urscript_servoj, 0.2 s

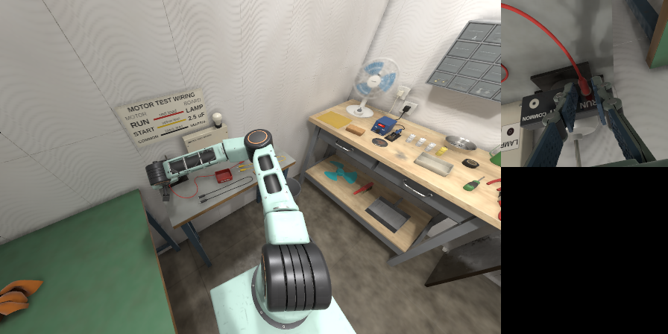R joints 22 87 79 103 -128 69 82, 636 255 77, 61 10 -78, -17 99 0, 24. Torso joints 398. Camera -7 101 716, 64 -29 -72, -42 -91 0
servoj([0.3918, 1.5168, 1.3772, 1.8047, -2.2410, 1.2101, 1.4332])
rq_move(210)
set_torso([0.398])

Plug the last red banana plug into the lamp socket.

servoj([0.4013, 1.5050, 1.3845, 1.8205, -2.2310, 1.2165, 1.4349])
